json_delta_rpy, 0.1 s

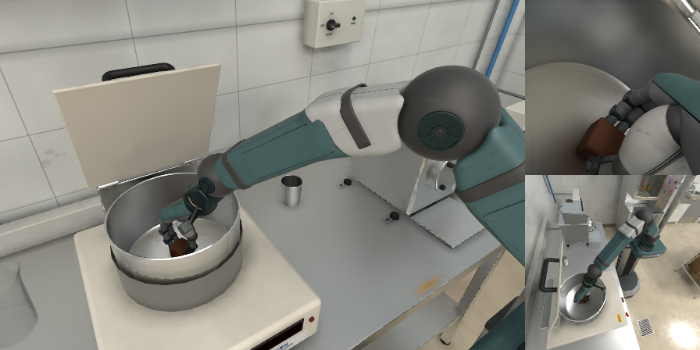R 399 -570 166, 2 8 -100, 41 -91 -6, 35, tips 16 22 124, 21 72 125, 4 72 125. Camera 525 -39 713, -43 -70 -57, -85 52 1

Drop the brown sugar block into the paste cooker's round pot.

{"arm": {"grip": 0.21, "thumb": {"thumb_x": -0.6, "thumb_y": -4.9, "thumb_z": 1.4}, "index": {"index_x": 0.3, "index_y": 4.3, "index_z": 1.3}, "middle": {"middle_x": 0.0, "middle_y": 1.8, "middle_z": 0.4}}}
